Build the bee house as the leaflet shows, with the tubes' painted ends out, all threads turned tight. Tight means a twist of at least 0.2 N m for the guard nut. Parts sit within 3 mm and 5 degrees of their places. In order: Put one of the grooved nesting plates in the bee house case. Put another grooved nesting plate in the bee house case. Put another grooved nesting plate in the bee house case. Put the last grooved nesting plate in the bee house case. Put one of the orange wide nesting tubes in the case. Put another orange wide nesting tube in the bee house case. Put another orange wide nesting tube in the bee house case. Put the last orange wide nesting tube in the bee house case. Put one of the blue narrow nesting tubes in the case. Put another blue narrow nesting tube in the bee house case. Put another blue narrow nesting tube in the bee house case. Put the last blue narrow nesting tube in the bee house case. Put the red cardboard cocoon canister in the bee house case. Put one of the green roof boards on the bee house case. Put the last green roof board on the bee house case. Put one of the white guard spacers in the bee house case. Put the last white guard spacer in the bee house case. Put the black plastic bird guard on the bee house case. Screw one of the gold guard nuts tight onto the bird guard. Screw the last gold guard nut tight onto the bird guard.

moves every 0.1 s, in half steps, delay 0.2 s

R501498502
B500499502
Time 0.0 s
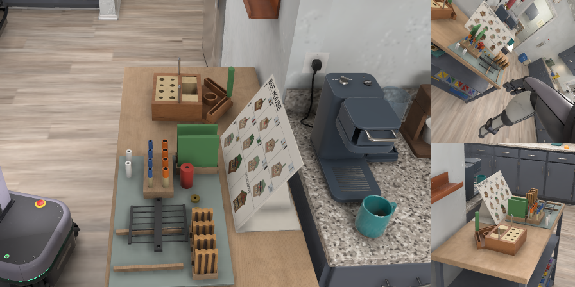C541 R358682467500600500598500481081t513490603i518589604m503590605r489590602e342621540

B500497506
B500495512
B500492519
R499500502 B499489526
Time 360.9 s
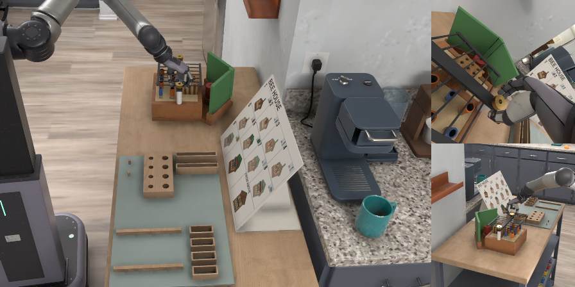C541 R482734597499600500600501500034t513516605i520562605m505562605r492533556e402656630

R499498496501410498500i500495500m500495500
R497498497501446498500t500505500i500495500m500495500
R496498499t499500500i500495500m500495500
Rt500499500i500497500m500497500
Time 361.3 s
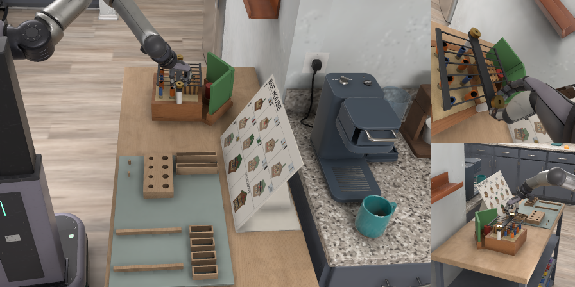C541 R483734596500600500581500559024t513521605i520557605m505557605r492533556e413658624

Rt500507498i500497499m500498499r500500499
Rt501514496i499495498m500495498r500500498
R497500497501508502500t502519494i499492497m500493496r500500497
R497500497501522502500
R496500499500548500500i499491497m500492496r500500498
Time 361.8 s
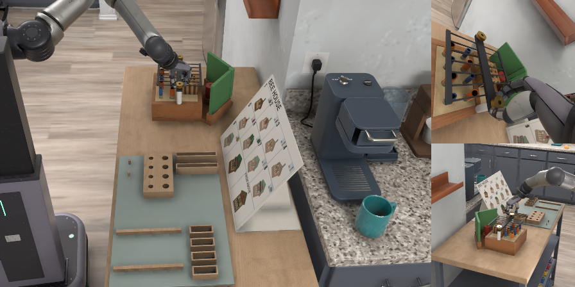C541 R483734596501600500578500563021t513523604i520556605m505556605r492534554e415659623

R496500499500582500500m499492497r500500498
R496500499500604500500r500500498
R496500499500610500500r500500498
R497500497499606502500e457464504
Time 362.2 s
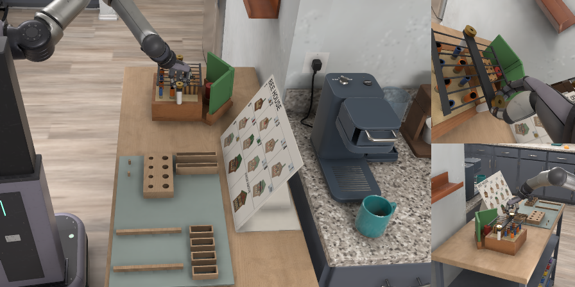C541 R482734596500600500590500543020t512523604i520555605m505555604r492534552e410658626

R497500497498594499500t504516496i498490498r500500498e474458488
R499498498499582498500
R500498500499574498500
R500498500501574498500r500501499
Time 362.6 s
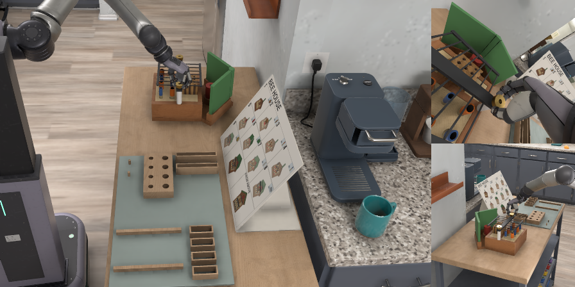C541 R482734596498600500598502480019t512524604i520557605m504556605r492534550e401653628

R498500499500586500500
R499500498500600500500
R499500498498616499500e520632516
R499500498498626499500r500501499
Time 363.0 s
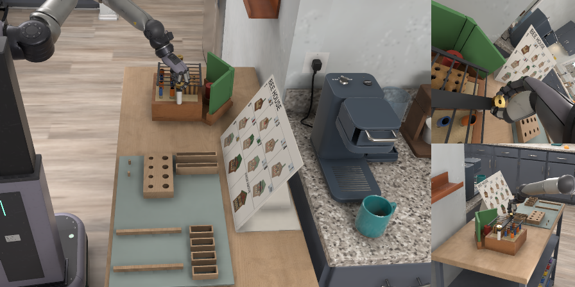C541 R482734597500600501575501434019t512524604i520556606m504555605r492534548e396672637

R499500498498630499500
R497500495500630500500e593540455
R497498495500612500500
R497498495500584500500t502514496m500493498r500501499
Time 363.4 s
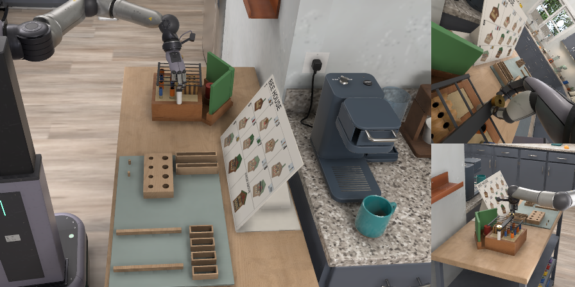C541 R482734597500600500511500401019t513524604i520556606m504555605r492535547e406685635

R497498497502528501500t501507498i499496499m500497499r500501500
R497500497502472501500t500501500i500501500m500501500r500499500
R496500499504420501500t500499500i500503500m500502500r500499501e449498531
R496500499502386501500t500498500i500504500m500504500
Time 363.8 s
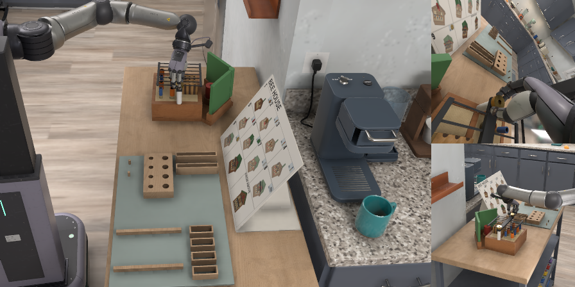C541 R483734597500600499469499405020t512522605i520555606m504554605r492536547e413686631

R499498498500368500500t500497500i500504500m500505500
R499498498500362500500t500494500i500505500m500507500r500499502e432432524
R499496498499374498500t500496500i500503500m501504500r500499505
R497498497499390498500
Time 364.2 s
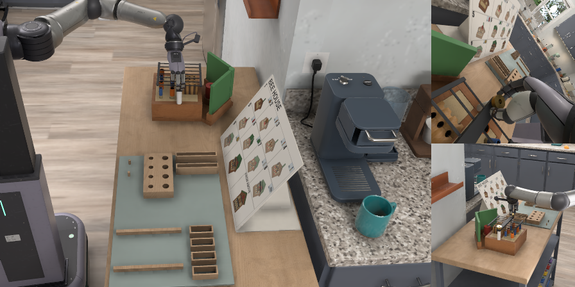C541 R482734597500600501526501403026t513520605i520560606m504558605r492535548e401683637

R499496498499406498500r500499505e516368455
R499498496498416499500e536360427
R497498495498426499500r500500503e548370410
R496500493498432499500e544412423
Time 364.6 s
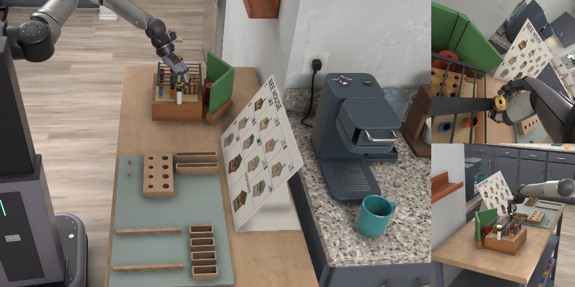C541 R483734597500600501585501448034t513516605i520563606m505562605r492534553e398657632

R495502494500436500500e529474467
R497500495500430500500t500506500i500494500m500496501
R498498499501408498500
R499498498501388498500i500494500m500495500
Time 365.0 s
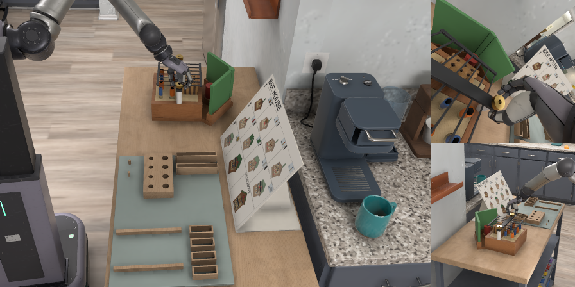C541 R482734596499600501598501481034t513516605i520563606m505562605r492534555e403646622

R499498496501384498500t500505500i500493500m500494500
R499498496501404498500t500505500i500498500m500494500
R499498498501454498500t500501499i500497499m500499499
R496498499500508500500t500508498i499495498m500498498r500500499
